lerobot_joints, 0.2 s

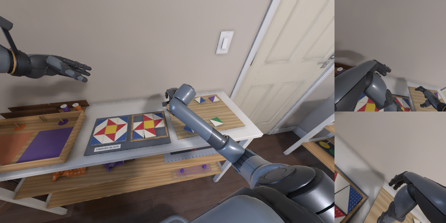R joints 17 36 -17 114 8 -74 38, 629 -271 87, 27 -8 -96, 96 -10 28, 83, tips 17 -4 124, 28 96 124, 6 96 124, -13 40 66. L joints 52 45 -9 90 -102 79 -122, 608 78 338, -7 -81 -58, -99 -3 17, 96, tips 17 13 122, 29 -106 123, 6 -107 125, -18 -107 121. Torso joints 589. Camera 127 -32 530, 68 -29 -68, -39 -92 0
{"right_j1.pos": 17.1, "right_j2.pos": 35.8, "right_j3.pos": -16.8, "right_j4.pos": 114.0, "right_j5.pos": 8.1, "right_j6.pos": -73.8, "right_j7.pos": 37.8, "right_grip.pos": 87, "right_thumb_x.pos": 16.9, "right_thumb_y.pos": -3.6, "right_thumb_z.pos": 123.8, "right_index_x.pos": 28.1, "right_index_y.pos": 96.2, "right_index_z.pos": 124.4, "right_middle_x.pos": 5.6, "right_middle_y.pos": 96.3, "right_middle_z.pos": 124.4, "right_ring_x.pos": -13.1, "right_ring_y.pos": 40.3, "right_ring_z.pos": 66.3, "left_j1.pos": 51.6, "left_j2.pos": 45.0, "left_j3.pos": -8.7, "left_j4.pos": 90.2, "left_j5.pos": -102.3, "left_j6.pos": 78.5, "left_j7.pos": -122.0, "left_grip.pos": 100, "left_thumb_x.pos": 16.8, "left_thumb_y.pos": 12.6, "left_thumb_z.pos": 122.0, "left_index_x.pos": 29.1, "left_index_y.pos": -105.9, "left_index_z.pos": 123.5, "left_middle_x.pos": 5.6, "left_middle_y.pos": -106.9, "left_middle_z.pos": 124.6, "left_ring_x.pos": -18.0, "left_ring_y.pos": -107.0, "left_ring_z.pos": 121.0, "t1.pos": 589.5}

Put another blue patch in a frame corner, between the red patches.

{"right_j1.pos": 10.9, "right_j2.pos": 39.2, "right_j3.pos": -10.7, "right_j4.pos": 114.2, "right_j5.pos": 11.5, "right_j6.pos": -62.2, "right_j7.pos": 33.7, "right_grip.pos": 87, "right_thumb_x.pos": 17.0, "right_thumb_y.pos": -3.6, "right_thumb_z.pos": 123.9, "right_index_x.pos": 27.8, "right_index_y.pos": 97.2, "right_index_z.pos": 124.3, "right_middle_x.pos": 5.6, "right_middle_y.pos": 97.1, "right_middle_z.pos": 124.3, "right_ring_x.pos": -13.3, "right_ring_y.pos": 40.3, "right_ring_z.pos": 66.4, "left_j1.pos": 51.6, "left_j2.pos": 45.0, "left_j3.pos": -8.7, "left_j4.pos": 90.1, "left_j5.pos": -102.3, "left_j6.pos": 78.5, "left_j7.pos": -122.1, "left_grip.pos": 100, "left_thumb_x.pos": 16.8, "left_thumb_y.pos": 12.6, "left_thumb_z.pos": 122.0, "left_index_x.pos": 29.1, "left_index_y.pos": -105.9, "left_index_z.pos": 123.5, "left_middle_x.pos": 5.6, "left_middle_y.pos": -106.9, "left_middle_z.pos": 124.6, "left_ring_x.pos": -18.0, "left_ring_y.pos": -107.0, "left_ring_z.pos": 121.0, "t1.pos": 589.6}
